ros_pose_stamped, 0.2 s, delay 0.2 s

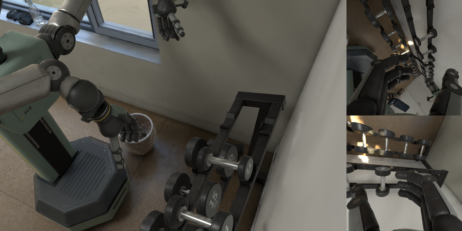R 563 -33 1012, 24 20 -95, -25 96 14, 72, tips 0 -98 131, 23 -8 133, 0 -8 133, -23 -8 133. L 492 408 1029, 39 -49 -78, 67 -42 61, 70, tips 0 99 130, 23 1 140, 0 11 129, -23 7 135. Camera 928 -376 1740, -31 51 -80, 90 43 -7
right_pose: {position: {x: 0.5627, y: -0.0329, z: 1.0124}, orientation: {x: -0.116, y: 0.980, z: 0.087, w: 0.133}}
right_gripper: {position: 0.0723}
right_thumb: {thumb_x: 0.0000, thumb_y: -0.0980, thumb_z: 0.1310}
right_index: {index_x: 0.0230, index_y: -0.0080, index_z: 0.1332}
right_middle: {middle_x: 0.0000, middle_y: -0.0080, middle_z: 0.1332}
right_ring: {ring_x: -0.0230, ring_y: -0.0080, ring_z: 0.1332}
left_pose: {position: {x: 0.4921, y: 0.4077, z: 1.0294}, orientation: {x: 0.841, y: 0.427, z: 0.067, w: 0.326}}
left_gripper: {position: 0.0699}
left_thumb: {thumb_x: 0.0000, thumb_y: 0.0987, thumb_z: 0.1301}
left_index: {index_x: 0.0230, index_y: 0.0005, index_z: 0.1403}
left_middle: {middle_x: 0.0000, middle_y: 0.0111, middle_z: 0.1293}
left_ring: {ring_x: -0.0230, ring_y: 0.0069, ring_z: 0.1345}

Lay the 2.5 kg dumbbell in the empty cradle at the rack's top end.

right_pose: {position: {x: 0.5700, y: -0.0237, z: 1.0006}, orientation: {x: -0.183, y: 0.949, z: 0.126, w: 0.226}}
right_gripper: {position: 0.0718}
right_thumb: {thumb_x: 0.0000, thumb_y: -0.0984, thumb_z: 0.1313}
right_index: {index_x: 0.0230, index_y: -0.0080, index_z: 0.1337}
right_middle: {middle_x: 0.0000, middle_y: -0.0080, middle_z: 0.1337}
right_ring: {ring_x: -0.0230, ring_y: -0.0080, ring_z: 0.1337}
left_pose: {position: {x: 0.5238, y: 0.3811, z: 1.0230}, orientation: {x: 0.606, y: 0.623, z: -0.040, w: 0.492}}
left_gripper: {position: 0.0696}
left_thumb: {thumb_x: 0.0000, thumb_y: 0.0980, thumb_z: 0.1307}
left_index: {index_x: 0.0230, index_y: 0.0005, index_z: 0.1397}
left_middle: {middle_x: 0.0000, middle_y: 0.0113, middle_z: 0.1291}
left_ring: {ring_x: -0.0230, ring_y: 0.0072, ring_z: 0.1344}
